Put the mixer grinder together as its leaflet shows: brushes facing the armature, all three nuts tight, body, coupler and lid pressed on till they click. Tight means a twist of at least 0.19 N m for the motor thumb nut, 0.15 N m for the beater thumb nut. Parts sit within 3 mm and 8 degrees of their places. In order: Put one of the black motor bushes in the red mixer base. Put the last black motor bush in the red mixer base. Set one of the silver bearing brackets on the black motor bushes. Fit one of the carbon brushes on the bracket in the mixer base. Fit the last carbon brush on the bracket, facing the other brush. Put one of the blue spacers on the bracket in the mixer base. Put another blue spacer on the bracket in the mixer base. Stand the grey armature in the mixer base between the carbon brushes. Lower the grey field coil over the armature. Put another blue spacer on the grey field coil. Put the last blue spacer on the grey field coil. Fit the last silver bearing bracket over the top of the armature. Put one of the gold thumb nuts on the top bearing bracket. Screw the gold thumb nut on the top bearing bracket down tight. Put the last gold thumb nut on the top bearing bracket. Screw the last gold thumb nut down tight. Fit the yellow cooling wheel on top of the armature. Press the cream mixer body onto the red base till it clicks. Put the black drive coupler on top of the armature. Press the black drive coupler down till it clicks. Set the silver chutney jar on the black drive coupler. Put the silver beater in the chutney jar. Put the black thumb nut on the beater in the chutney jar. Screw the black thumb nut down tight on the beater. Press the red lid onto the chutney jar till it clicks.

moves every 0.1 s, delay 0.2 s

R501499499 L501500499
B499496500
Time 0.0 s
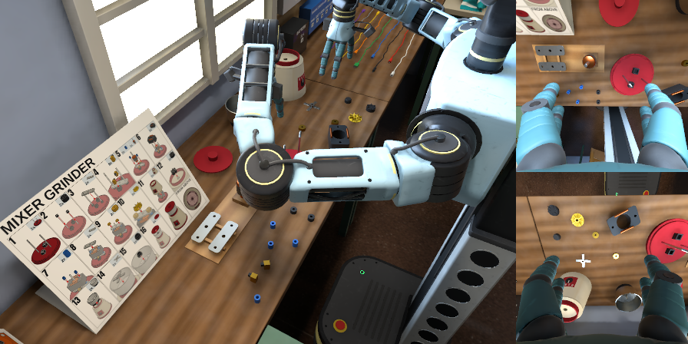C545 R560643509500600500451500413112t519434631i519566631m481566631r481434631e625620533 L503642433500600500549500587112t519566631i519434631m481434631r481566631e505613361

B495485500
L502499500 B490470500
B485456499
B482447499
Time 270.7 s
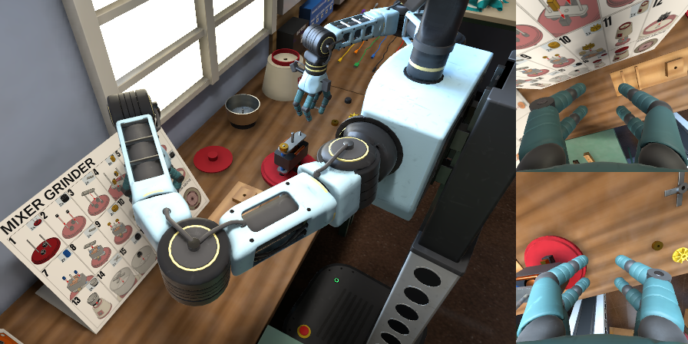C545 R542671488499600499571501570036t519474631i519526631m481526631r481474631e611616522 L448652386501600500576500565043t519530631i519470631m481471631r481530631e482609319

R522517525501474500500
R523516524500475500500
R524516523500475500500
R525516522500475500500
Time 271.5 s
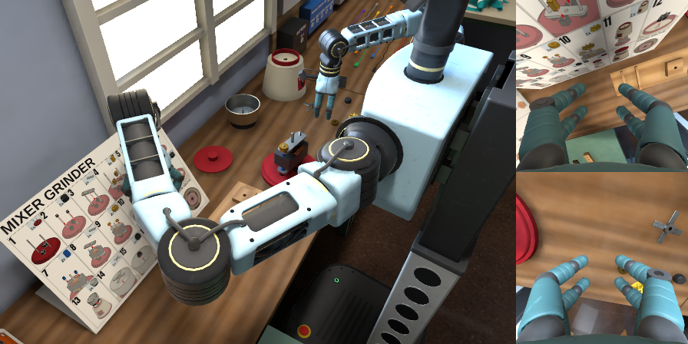C545 R555682504500600499523501597036t519474631i519526631m481526631r481474631e630614519 L448652386501600500576500565043t519530631i519470631m481471631r481530631e482609319

R530516517500475500500
R528515515500477500500
R525513512501480500500
R520510509501484500500
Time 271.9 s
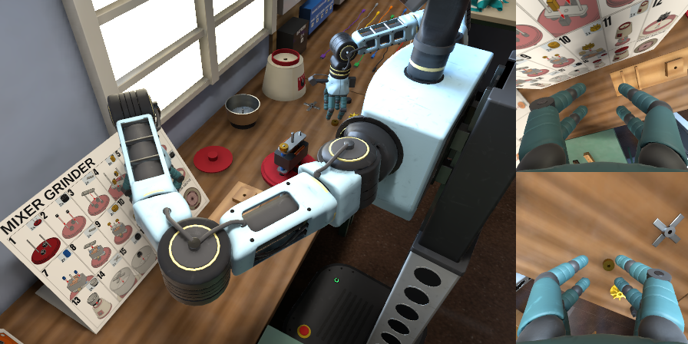C545 R564687509500600499495501600036t519474631i519526631m481526631r481474631e638612515 L448652386501600500576500565043t519530631i519470631m481471631r481530631e482609319

R515507506500489500500
hold
R504501501500497500500
hold
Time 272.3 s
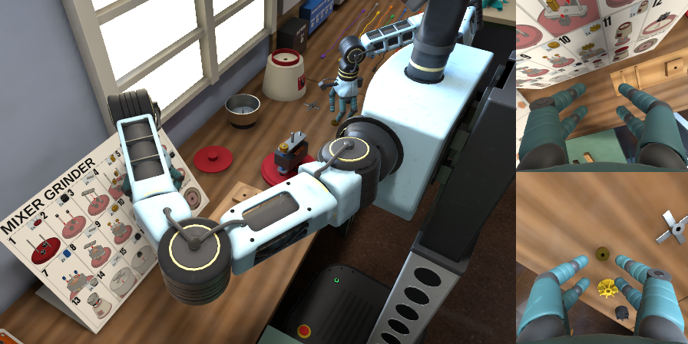C545 R571691513500600500476500597036t519474631i519526631m481526631r481474631e643610512 L448652386501600500576500565043t519530631i519470631m481471631r481530631e481609319

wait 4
R500500499
hold
hold
hold
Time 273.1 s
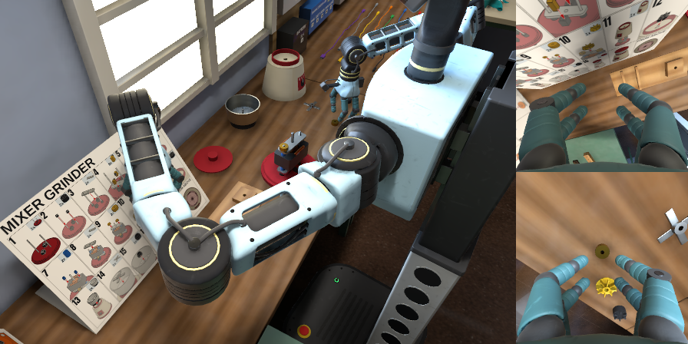C545 R572691513500600500473500596036t519474631i519526631m481526631r481474631e644610512 L448652386501600500576500565043t519530631i519470631m481471631r481530631e481609319

R500502499
R500504500
R500509500
R500513500
R500516499
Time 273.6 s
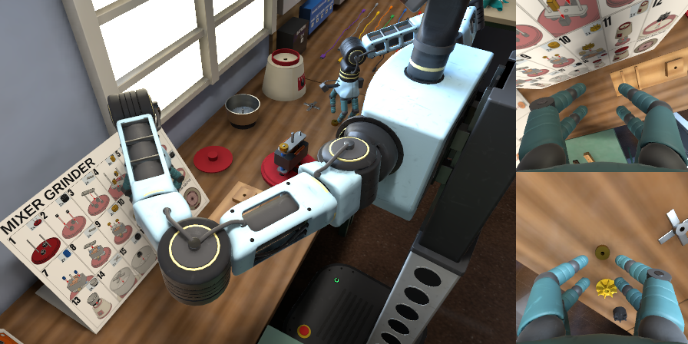C545 R572692513500600500473500596036t519474631i519526631m481526631r481474631e644610512 L448652386501600500576500565043t519530631i519470631m481471631r481530631e481609319

R500516499
R500513500
R501509500
hold
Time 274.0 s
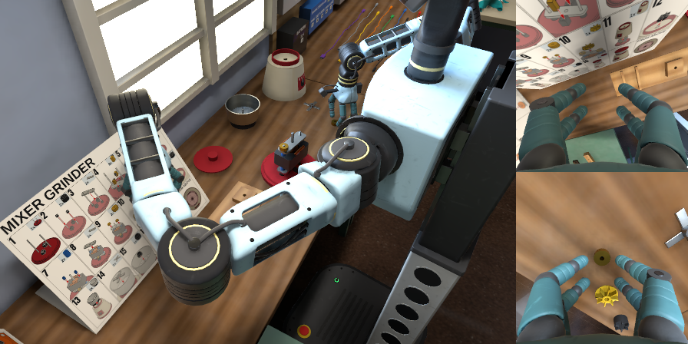C545 R571697513500600500473500596036t519474631i519526631m481526631r481474631e642612513 L448652386501600500576500565043t519530631i519470631m481471631r481530631e481609319

hold
hold
Rt500506500i500494500m500494500r500506500
Rt500503500i500498500m500497500r500502500
Rt500505498i500492498m500492498r500508498
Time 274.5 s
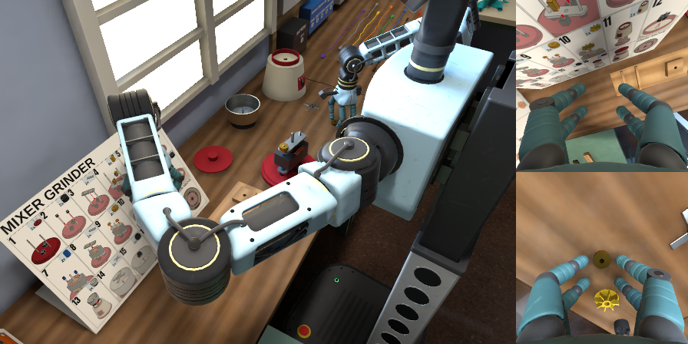C545 R571699513500600500473500596036t519474631i519526631m481526631r481474631e641612513 L448652386501600500576500565043t519530631i519470631m481471631r481530631e481609319

R500500499t500509497i500486496m500485496r500514496
Rt500511496i500483494m500482494r500518494
Ri500487496r500513496
Rt500509498i500487496r500509497
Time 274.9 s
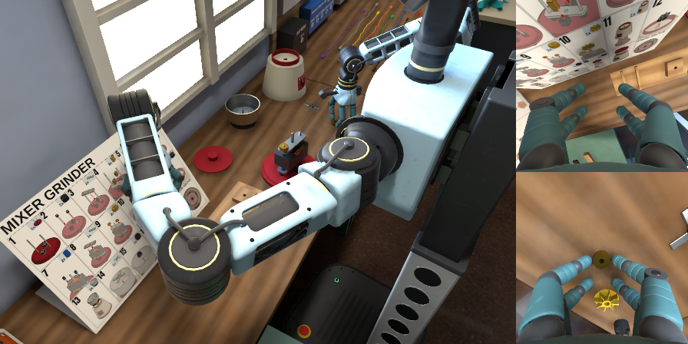C545 R571699513500600500473500596022t519480630i519519630m481519630r481481630e641612513 L448652386501600500576500565043t519530631i519470631m481471631r481530631e481609319

Rt500509498m500496499r500504499
Ri500486496
Rt500509497i500486495
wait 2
R501498500
R501495500
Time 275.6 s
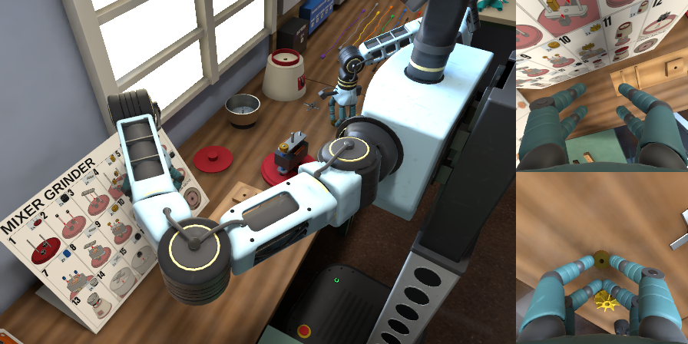C545 R571699513500600500473500596018t519482630i519517630m481506627r481493627e641612513 L448652386501600500576500565043t519530631i519470631m481471631r481530631e481609319

R500488499500499500500
R497482498500497500500
R492476495500493500500
R487473492500489500500
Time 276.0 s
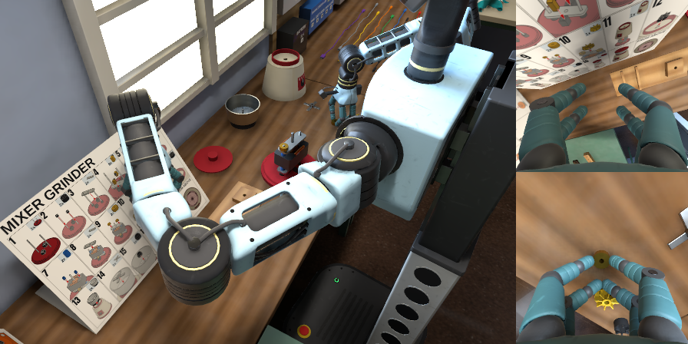C545 R571698513500600500473500596018t519482630i519517630m481506627r481493627e642612513 L448652386501600500576500565043t519530631i519470631m481471631r481530631e481609319

R481473490500484500500
R476475487500480500500
R473477485500477500500
R472478483500476500500
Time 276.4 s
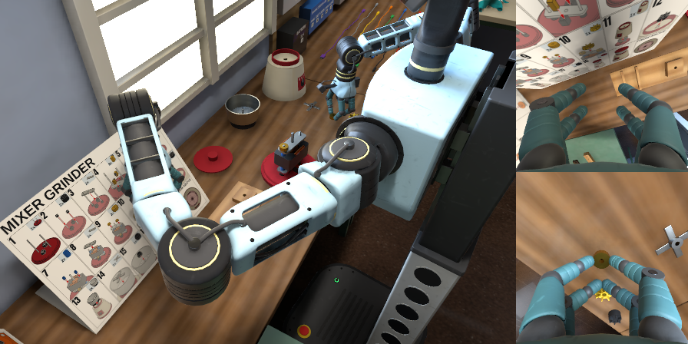C545 R568690512500600500463500593018t519482630i519517630m481506627r481493627e641611514 L448652386501600500576500565043t519530631i519470631m481471631r481530631e481609319

R473479482500475500500
R473479481500475500500
R474480480500474500500
R475481479500474500500
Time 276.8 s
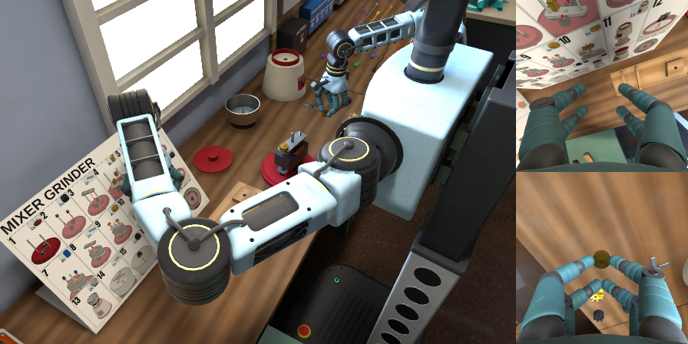C545 R559683507500600500441500581018t519482630i519517630m481506627r481493627e634614517 L448652386501600500576500565043t519530631i519470631m481471631r481530631e481609319

R477481477500475500500
R479482476500475500500e469501507
R480482475500475500500e471499507
R481483474500475500500
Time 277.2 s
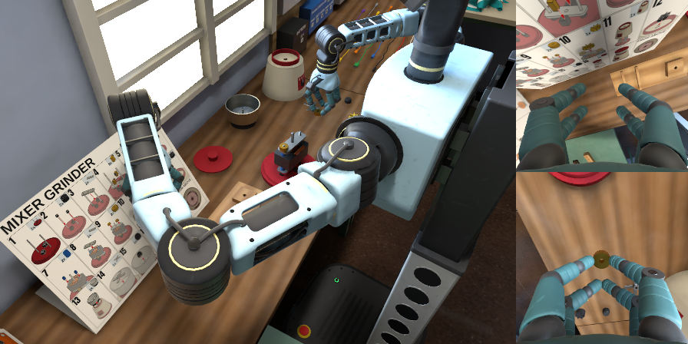C545 R551677500500600500421500561018t519482630i519517630m481506627r481493627e624615520 L448652386501600500576500565043t519530631i519470631m481471631r481530631e481609319

R482483472500475500500
R482483472500475500500
R483483471499474501500
R483483471499474501500
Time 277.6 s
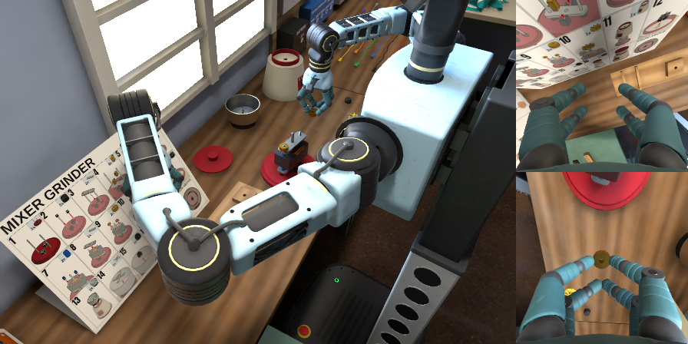C545 R544671492500600500407500537018t519482630i519517630m481506627r481493627e615615522 L448652386501600500576500565043t519530631i519470631m481471631r481530631e481609319

R484483470499475500500
R484483470500475500500
R484483469500475500500
R484484469500475500500
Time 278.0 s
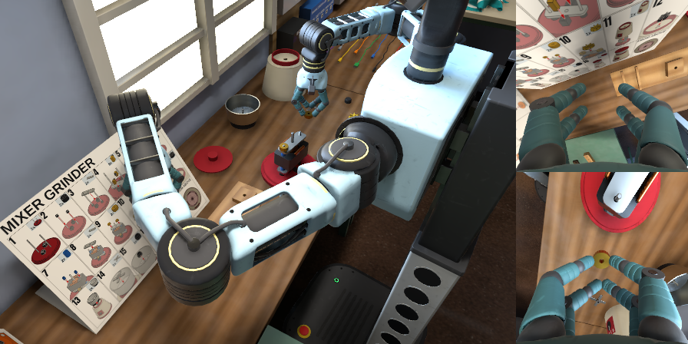C545 R538666483500600500400500509018t519482630i519517630m481506627r481493627e604615522 L448652386501600500576500565043t519530631i519470631m481471631r481530631e481609319

R485486470500476500500
R486489472500477500500
R489495476500481500500
R491500481499485501500
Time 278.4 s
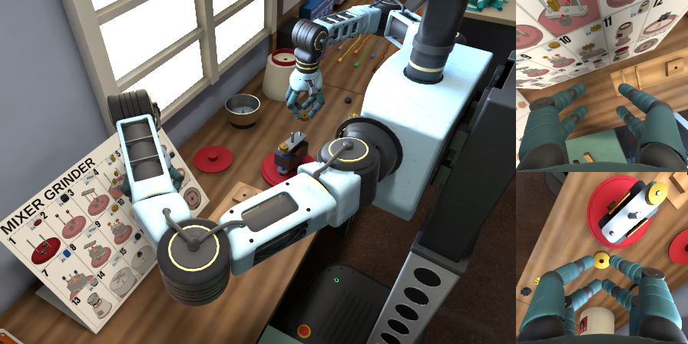C545 R533661473500600500402500482018t519482630i519517630m481506627r481493627e592614521 L448652386501600500576500565043t519530631i519470631m481471631r481530631e482609319

R495505488499490501500
R498507494
hold
hold
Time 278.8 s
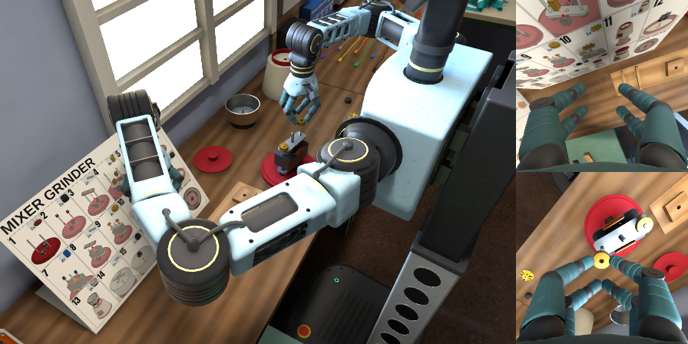C545 R529660467500600500407500464018t519482630i519517630m481506627r481493627e585615519 L448652386501600500576500565043t519530631i519470631m481471631r481530631e482609319

hold
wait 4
R502500501
hold
hold
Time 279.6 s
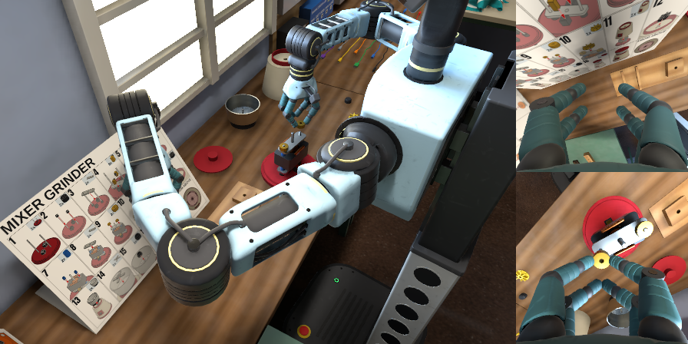C545 R529661466500600500407500462018t519482630i519517630m481506627r481493627e584615518 L448652386501600500576500565043t519530631i519470631m481471631r481530631e482609319

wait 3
R501501500
R502503500
R502505499
R502506499
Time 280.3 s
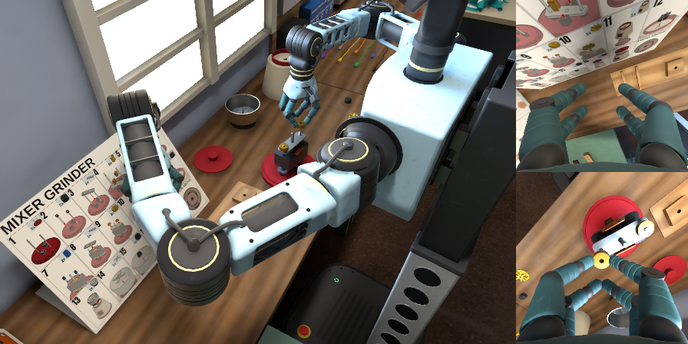C545 R529662466500600500407500462018t519482630i519517630m481506627r481493627e585615519 L448652386501600500576500565043t519530631i519470631m481471631r481530631e482609319

R502506499
R502507500500500499500
R502507500
R501507500
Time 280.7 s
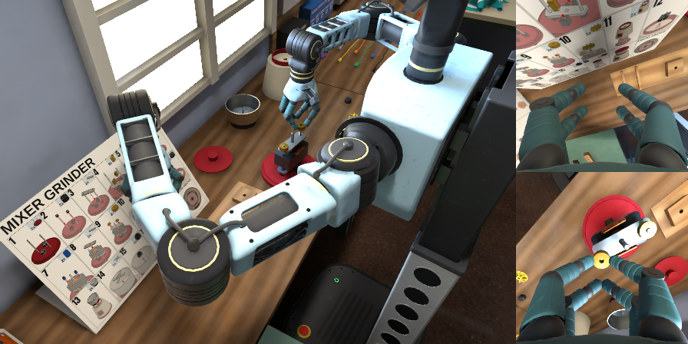C545 R529663466500600500407500462018t519482630i519517630m481506627r481493627e585616519 L448652386501600500576500565043t519530631i519470631m481471631r481530631e482609319

R501507500
R501507500e500499500
R501507500
R502506500
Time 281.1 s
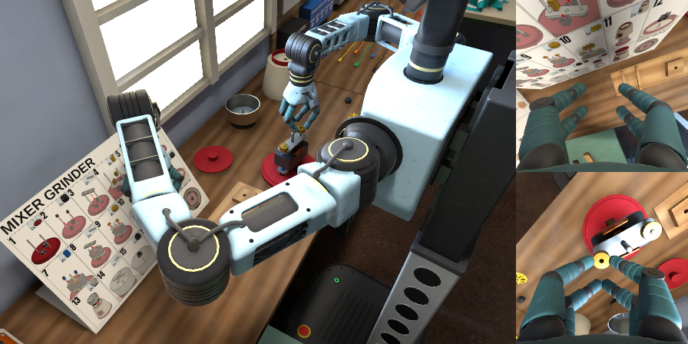C545 R529666466501600500407501462018t519482630i519517630m481506627r481493627e585617518 L448652386501600500576500565043t519530631i519470631m481471631r481530631e482609319

R502505500
hold
hold
hold
